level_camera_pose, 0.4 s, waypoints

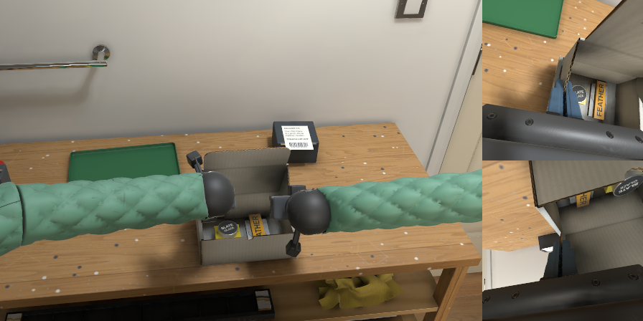R 132 817 890, -9 62 78, -99 -1 -11, 2. L -58 803 868, -11 73 68, 99 -1 17, 2. Base. Camera 952, 2 62 79, 100 -3 0
R533704472491562578401499489002 L486701467489573568599499517002 B500500500

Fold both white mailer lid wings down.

R533711470489542590401498489000 L486707464488555583599498516000
